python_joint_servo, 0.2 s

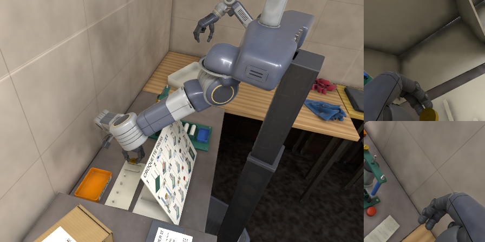R joints 82 72 -54 90 96 -97 -40, 422 -403 1238, 0 0 -100, 71 71 0, 42, tips 15 18 125, 24 76 125, 7 75 125, -10 41 66, -22 39 59. L joints 41 58 -107 54 99 -85 -138, 389 237 863, 0 1 -100, 88 48 0, 21, tips 16 -28 124, 23 -64 125, 6 -63 125, -10 -42 57, -22 -42 51. Torso joints 755. Base. Camera -123 825 1744, 34 -69 -63, -85 -52 10
right.servo_j([1.435, 1.264, -0.950, 1.567, 1.678, -1.687, -0.690])
right.gripper.move(0.042)
right.move_thumb(0.015, 0.018, 0.125)
right.move_index(0.024, 0.076, 0.125)
right.move_middle(0.007, 0.075, 0.125)
right.move_ring(-0.010, 0.041, 0.066)
right.move_little(-0.022, 0.039, 0.059)
left.servo_j([0.724, 1.010, -1.873, 0.934, 1.725, -1.480, -2.409])
left.gripper.move(0.021)
left.move_thumb(0.016, -0.028, 0.124)
left.move_index(0.023, -0.064, 0.125)
left.move_middle(0.006, -0.063, 0.125)
left.move_ring(-0.010, -0.042, 0.057)
left.move_little(-0.022, -0.042, 0.051)
torso.move(0.755)
base.move(0.000, 0.000, 0.000)

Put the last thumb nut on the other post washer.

right.servo_j([1.436, 1.261, -0.951, 1.568, 1.676, -1.685, -0.692])
right.gripper.move(0.043)
right.move_index(0.024, 0.076, 0.126)
right.move_ring(-0.010, 0.040, 0.065)
right.move_little(-0.021, 0.039, 0.059)
left.servo_j([0.818, 1.047, -1.845, 1.068, 1.748, -1.476, -2.243])
left.gripper.move(0.006)
left.move_thumb(0.017, -0.047, 0.118)
left.move_index(0.022, -0.055, 0.122)
left.move_middle(0.005, -0.055, 0.121)
left.move_ring(-0.010, -0.042, 0.056)
left.move_little(-0.021, -0.041, 0.051)
torso.move(0.756)
